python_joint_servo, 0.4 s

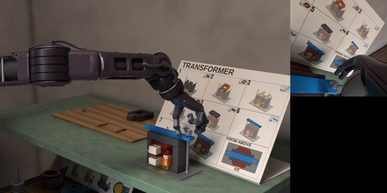R joints 116 67 -123 76 85 -51 29, 566 -451 122, 0 0 -100, 96 -27 0, 39, tips 12 14 104, 20 65 105, 5 65 105, -9 34 53, -18 33 48. Torso joints 580. Base. Camera -73 -1319 454, 49 84 -22, 87 -50 1
arm.servo_j([2.032, 1.161, -2.146, 1.334, 1.484, -0.885, 0.499])
arm.gripper.move(0.039)
arm.move_thumb(0.012, 0.014, 0.104)
arm.move_index(0.020, 0.065, 0.105)
arm.move_middle(0.005, 0.065, 0.105)
arm.move_ring(-0.009, 0.034, 0.053)
arm.move_little(-0.018, 0.033, 0.048)
torso.move(0.580)
base.move(0.000, 0.000, 0.000)

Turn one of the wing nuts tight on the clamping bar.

arm.servo_j([2.014, 1.137, -2.138, 1.288, 1.504, -0.872, 0.475])
arm.move_thumb(0.013, 0.014, 0.104)
arm.move_ring(-0.009, 0.033, 0.056)
arm.move_little(-0.018, 0.033, 0.049)
